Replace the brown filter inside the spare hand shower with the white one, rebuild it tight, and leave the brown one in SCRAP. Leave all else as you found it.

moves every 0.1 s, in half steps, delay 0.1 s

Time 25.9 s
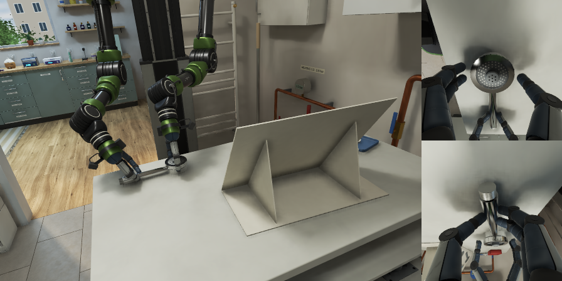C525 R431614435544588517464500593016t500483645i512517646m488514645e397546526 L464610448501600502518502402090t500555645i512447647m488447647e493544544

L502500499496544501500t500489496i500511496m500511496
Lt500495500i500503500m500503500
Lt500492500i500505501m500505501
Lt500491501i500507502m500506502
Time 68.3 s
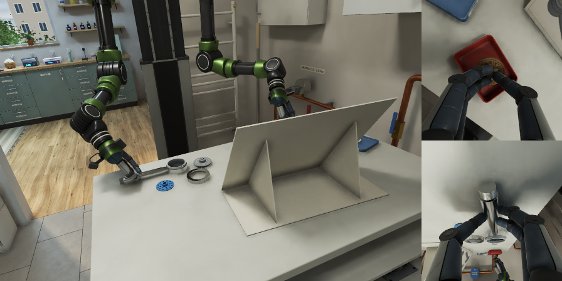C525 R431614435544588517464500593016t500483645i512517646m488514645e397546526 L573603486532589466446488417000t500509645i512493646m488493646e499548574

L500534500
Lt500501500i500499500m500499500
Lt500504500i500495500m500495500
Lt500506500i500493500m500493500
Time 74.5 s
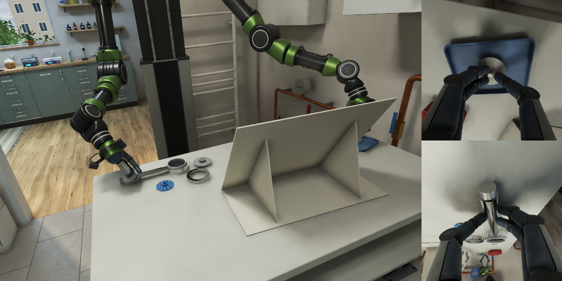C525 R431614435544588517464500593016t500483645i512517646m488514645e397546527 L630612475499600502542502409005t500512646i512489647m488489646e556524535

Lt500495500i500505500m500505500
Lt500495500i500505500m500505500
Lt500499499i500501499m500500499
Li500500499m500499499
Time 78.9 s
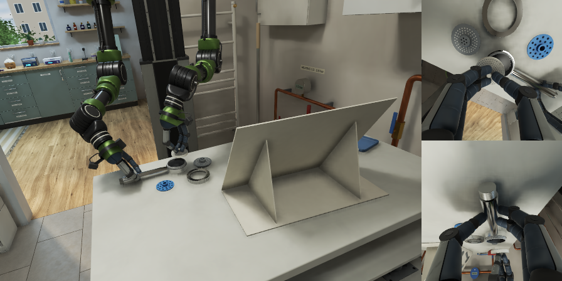C525 R431614435544588517464500593016t500483645i512517646m488514645e397546526 L465600451502600502430503429000t500508645i512492647m488493646e498545547

Rt500516494i500483493m500490497
Rt500517492i500482492m500489496
Rt500518492
hold
Rt500511496i500486495m500493498
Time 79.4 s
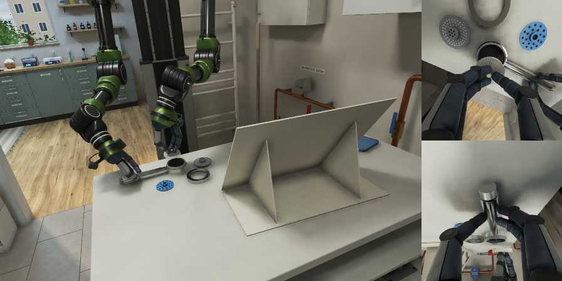C525 R431614435544588517464500593016t500483645i512517646m488514645e397546526 L460600450502600502428503431000t500508645i512492647m488493646e496544544

hold
Rt500513495i500485494m500492497
Rt500516493i500483493m500490496
Rt500514494i500484493m500491496
Rt500512496i500486495m500493498
hold
Rt500513495i500485494m500492498
Rt500516494i500483493m500490497
Rt500514495i500485494m500492497 L504500501
hold
Rt500515494i500484493m500491497
Rt500517493i500482493m500489496
Rt500518492i500482492
Rt500513495i500486494m500493497
Rt500512496m500493498
L505502495503502497500
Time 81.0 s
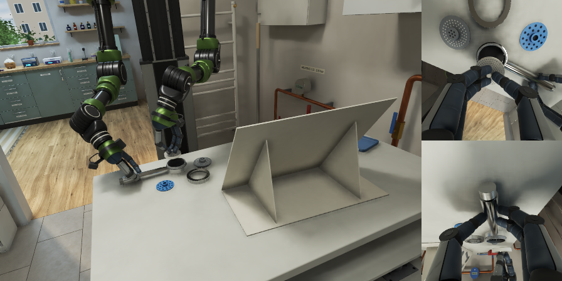C525 R431614435544588517464500593016t500483645i512517646m488514645e397546526 L460600450502600502428503431000t500508645i512492647m488493646e497544544

L515510483507502490500
L517518478510500486500
L511524482510500486500
L507524491509500490500
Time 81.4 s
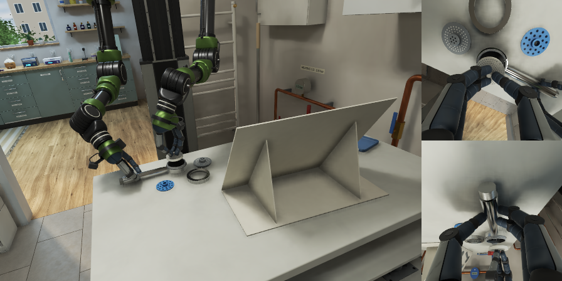C525 R431614435544588517464500593016t500483645i512517646m488514645e397546526 L462603448507600506428509431000t500508645i512492647m488493646e496543541

Rt500514494i500485494m500491497 L502520499
Rt500516493i500483493m500490496 L500516500
Rt500518492i500482492m500488495 L498510499
Rt500513495i500486494m500493497 L498508499498500501500
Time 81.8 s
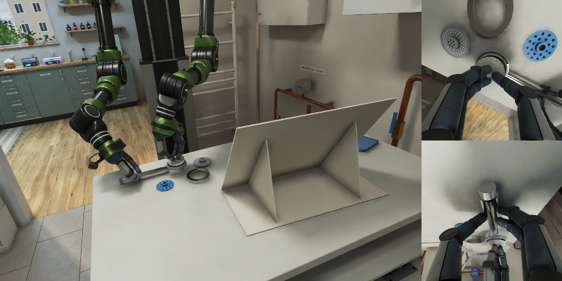C525 R431614435544588517464500593015t500483645i512517646m488514645e397546526 L463606447510599509428514432000t500508645i512492647m488493646e494541537

Rt500512496m500493498 L499508502495500505500
L503514505491500510500
Rt500513495i500485494m500492497 L507520506488500513500
Rt500516493i500483493m500490496 L507522506488500513500
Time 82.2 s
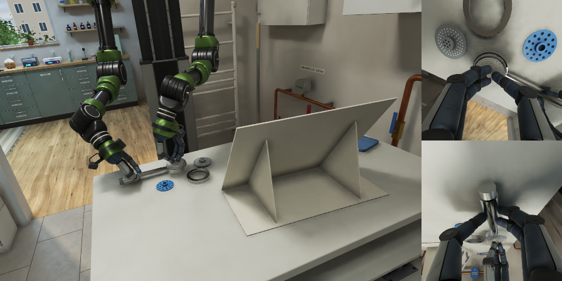C525 R431614435544588517464500593016t500483645i512517646m488514645e397546526 L463608447506600505427508432000t500508645i512492647m488493646e495542539

Rt500514495i500485494m500491497 L505520505
Rt500512496i500486495m500493498 L501514502
L501510502
Ri500486494 L501504502
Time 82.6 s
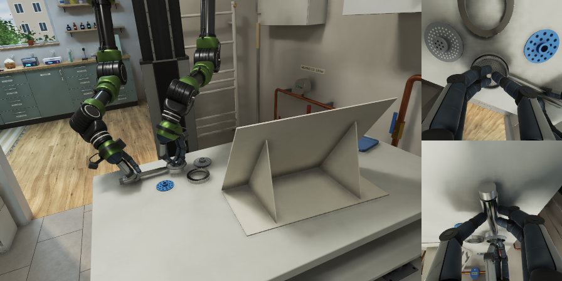C525 R431614435544588517464500593016t500483645i512517646m488514645e397546526 L463611447502600502427503431000t500508645i512492647m488493646e496543541

Rt500515494i500484493m500491497
Rt500517493i500483493m500489496
Rt500519492i500481492m500488495
Rt500513495i500485494m500492497
Rt500512496i500486495m500493498 Lt500501500i500499500m500498500
Lt500504500i500496500m500496500
Rt500515494i500484493m500491497 Lt500506500i500495500m500494500
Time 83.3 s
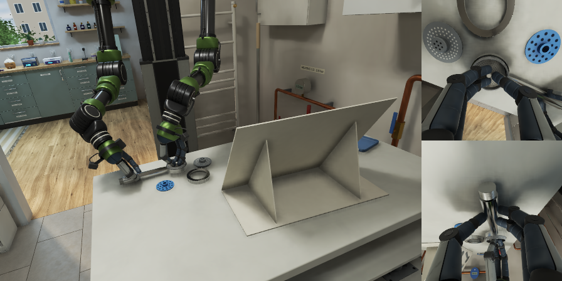C525 R431614435544588517464500593016t500483645i512517646m488514645e397546526 L463612447502600502427503431000t500508645i512492647m488492646e497543541

Rt500517493i500483493m500490496 Lt500506500i500495500m500494500
Rt500515494i500484493m500491497
Rt500512496i500486495m500493498
Rt500513495i500485494m500492497 L499488502
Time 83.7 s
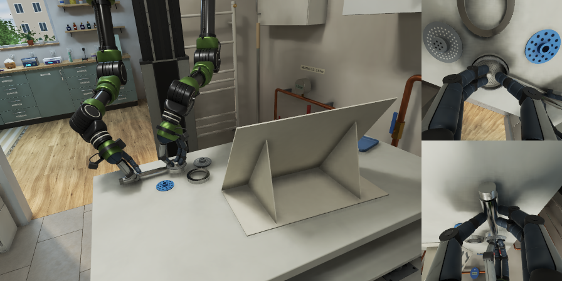C525 R431614435544588517464500593015t500483645i512517646m488514645e397546526 L463612447502600502427503431011t500515645i512486646m488486646e497543541

Rt500516494i500484493m500490497 L499476502
Rt500518492i500482492m500489495 L501456502
Rt500512496i500486495m500493498 L501444502
L501442502
